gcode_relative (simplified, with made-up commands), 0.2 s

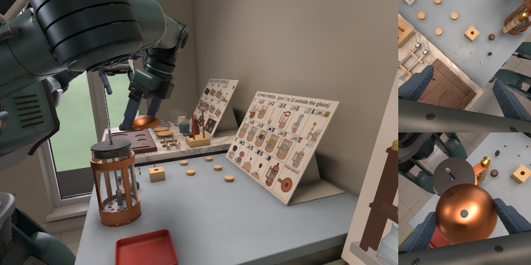R 355 -64 258, -39 26 -88, 58 81 -1, 92. L 324 342 310, 21 -36 -91, -86 -50 0, 98. Base. Camera 326 -680 367, 26 93 -24, 96 -29 -6

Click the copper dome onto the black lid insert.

T1 G91 G1 X-12.5 Y0.1 Z9.4 A2.1 B0.7 C4.7 S86.4
